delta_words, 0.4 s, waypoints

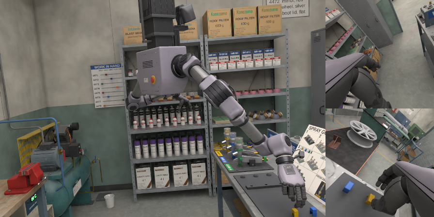R 462 511 939, 0 100 1, -4 1 -100, 31, tips 15 24 124, 22 70 125, 5 70 125, -11 40 66, -27 38 59. L 152 301 2064, 0 100 0, -86 0 -51, 96, tips 15 12 123, 26 -105 124, 5 -106 125, -16 -106 122, -40 -102 103. Base. Camera 583, -1 13 99, 100 8 0

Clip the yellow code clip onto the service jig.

R left 1 down 38 away 4 tipnear 1 cw 1 open 1t500500500i500500500m500500500r500500500l500499500 L away 1 B500500500
